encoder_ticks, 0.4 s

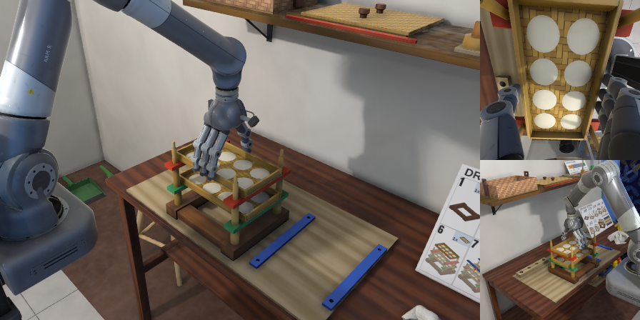R joints -19 24 -36 108 -1 64 140, 552 -95 220, -2 0 -100, -100 3 2, 147, tips 0 -85 177, 30 85 178, 0 85 179, -30 85 179. Torso joints 752. Camera -133 -742 786, 64 56 -52, 66 -75 2
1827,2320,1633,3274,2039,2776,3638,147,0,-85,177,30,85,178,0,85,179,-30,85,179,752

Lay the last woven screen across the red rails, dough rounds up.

1827,2320,1633,3273,2038,2778,3638,152,0,-90,177,30,89,178,0,87,179,-30,88,179,752
